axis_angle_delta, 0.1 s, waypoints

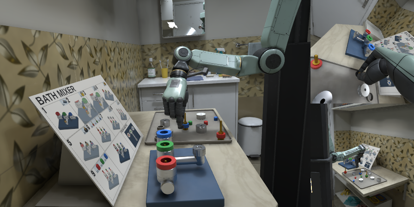R 455 -289 78, 0 0 -100, 96 27 0, 0, tips 19 44 148, 22 65 150, 8 53 77, -14 51 68. Base. Camera 1104 140 337, -75 -62 -23, -63 78 -7

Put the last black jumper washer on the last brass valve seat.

position: 5.8 1.7 3.8; rotation: 0.45 0.84 -0.30 0.1; gripper: 0.1; thumb: 0.1 0.6 -0.2; index: 0.1 -0.7 -0.3; middle: 0.0 0.0 0.0; ring: 0.0 0.0 0.0
